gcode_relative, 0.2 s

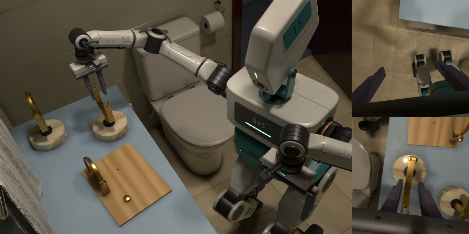R 368 -604 981, 0 0 -100, 98 -22 0, 37. L 312 204 1004, 0 0 -100, 0 -100 0, 128. Base. Camera 838 449 1928, -43 -55 -72, -71 70 -11

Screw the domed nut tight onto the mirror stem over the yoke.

T1 G91 G1 X16.1 Y17.0 Z35.6 A0.1 B0.0 C7.4 S44.9
